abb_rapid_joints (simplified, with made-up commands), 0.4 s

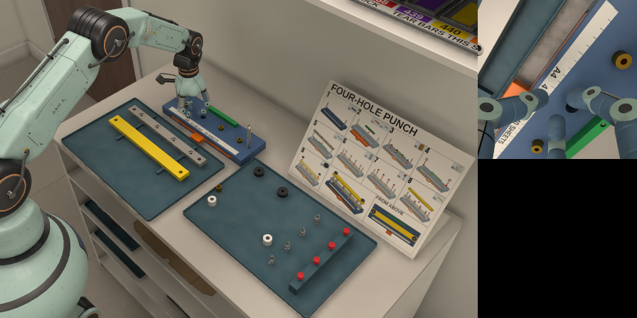R joints -12 58 66 -2 51 7, 623 133 69, 1 -1 -100, 99 13 1, 21, tips 0 -18 146, 16 10 146, -17 9 147. Torso joints 319. Base. Camera -131 -816 1125, 49 48 -73, 70 -71 0
MoveAbsJ [-12.3,58.2,66.4,-2.4,50.9,6.6], v10, fine, tool0;
g_MoveTo 21.4;
Set_thumb [0.0,-18.4,146.4];
Set_index [16.0,9.6,146.4];
Set_middle [-16.8,9.0,147.0];
Set_torso [318.7];
Set_base [0.0,0.0,0.0];

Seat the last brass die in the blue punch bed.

MoveAbsJ [-5.2,50.2,83.0,-2.0,42.6,-8.7], v300, fine, tool0;
g_MoveTo 21.7;
Set_thumb [0.0,-18.6,146.4];
Set_index [16.1,9.8,146.4];
Set_middle [-17.0,9.0,147.1];
